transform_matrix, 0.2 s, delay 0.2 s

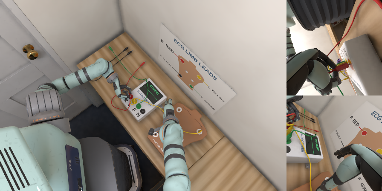R 450 195 153, 6 17 -98, 32 93 18, 81, tips 13 -10 103, 18 89 104, 3 90 105. L 306 342 91, 82 -33 -47, 32 94 -10, 0, tips 13 -31 90, 16 -45 92, 6 -38 53. Base. Camera 317 -25 1056, 5 34 -94, 97 -23 -3
right matrix: -0.946 0.319 0.058 0.450 0.325 0.931 0.167 0.195 -0.001 0.177 -0.984 0.153; gripper: 0.081; thumb: 0.013 -0.010 0.103; index: 0.018 0.089 0.104; middle: 0.003 0.090 0.105
left matrix: -0.475 0.317 0.821 0.306 0.068 0.943 -0.325 0.342 -0.877 -0.099 -0.469 0.091; gripper: 0.000; thumb: 0.013 -0.031 0.090; index: 0.016 -0.045 0.092; middle: 0.006 -0.038 0.053
base: 0.000 0.000 0.000

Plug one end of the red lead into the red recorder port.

right matrix: -0.946 0.319 0.058 0.449 0.325 0.931 0.166 0.195 -0.001 0.176 -0.984 0.153
left matrix: -0.477 0.317 0.820 0.307 0.068 0.943 -0.326 0.344 -0.876 -0.100 -0.471 0.081; gripper: 0.001; thumb: 0.016 -0.041 0.086; index: 0.018 -0.035 0.086
